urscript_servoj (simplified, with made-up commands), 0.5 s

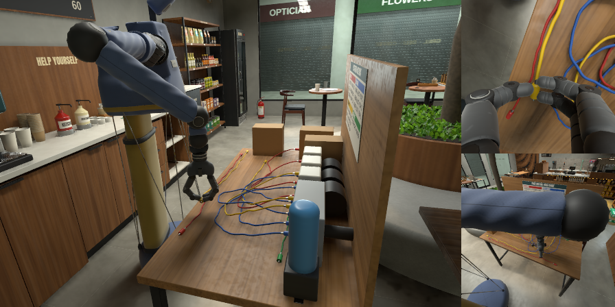R joints 41 96 -83 115 -51 -16 99, 358 -699 62, 0 -6 -100, 99 11 -1, 5, tips 0 -19 159, 15 8 159, -15 9 161. Torso joints 915. Base. Camera 543 -1743 637, -5 94 -34, 100 4 -5
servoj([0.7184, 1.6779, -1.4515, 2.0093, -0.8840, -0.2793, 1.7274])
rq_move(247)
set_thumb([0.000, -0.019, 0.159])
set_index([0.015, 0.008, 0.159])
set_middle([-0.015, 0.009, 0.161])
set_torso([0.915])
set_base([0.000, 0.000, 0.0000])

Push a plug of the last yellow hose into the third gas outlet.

servoj([0.7082, 1.6086, -1.4480, 1.9518, -0.8942, -0.2907, 1.8928])
rq_move(255)
set_thumb([0.000, -0.007, 0.152])
set_index([0.015, -0.001, 0.155])
set_middle([-0.015, -0.003, 0.155])
set_base([0.000, 0.000, 0.0003])
